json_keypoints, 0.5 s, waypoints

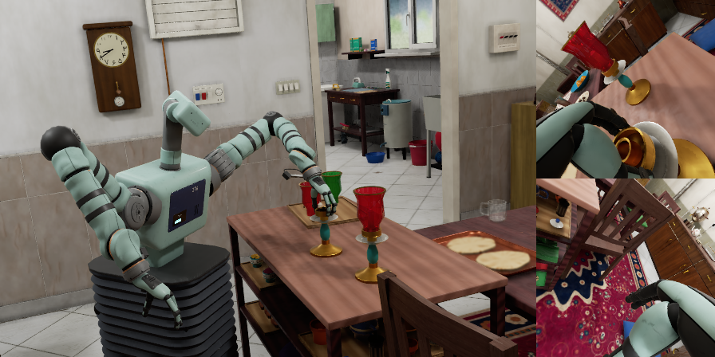R 353 -437 83, -9 2 -100, 100 1 -9, 81, tips 13 -10 103, 18 89 104, 3 90 105. L 482 259 144, 0 1 -100, -92 40 0, 49, tips 14 -8 104, 19 -68 105, 3 -70 105. Base. Camera 1194 -1358 683, -48 85 -23, 88 47 -9
{"right": {"points": [364.0, -438.5, 202.6, 302.7, -437.0, 87.9, 402.8, -436.3, 78.4], "thumb": [12.7, -10.4, 103.3], "index": [17.8, 89.0, 104.3], "middle": [3.4, 89.6, 105.3]}, "left": {"points": [481.8, 258.2, 264.4, 450.3, 272.6, 144.5, 513.3, 245.3, 144.4], "thumb": [14.1, -7.6, 104.4], "index": [19.2, -67.9, 105.2], "middle": [3.5, -69.8, 104.9]}, "base": [0.0, 0.0, 0.000]}

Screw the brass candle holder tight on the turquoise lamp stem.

{"right": {"points": [362.8, -438.3, 202.9, 302.8, -437.3, 87.4, 403.0, -435.8, 79.2]}, "left": {"points": [482.2, 261.5, 265.6, 440.9, 257.4, 145.7, 523.3, 266.0, 145.6], "thumb": [13.4, -0.8, 104.4], "index": [18.0, -77.3, 105.3], "middle": [3.5, -78.0, 105.0]}, "base": [0.1, 0.1, 0.000]}
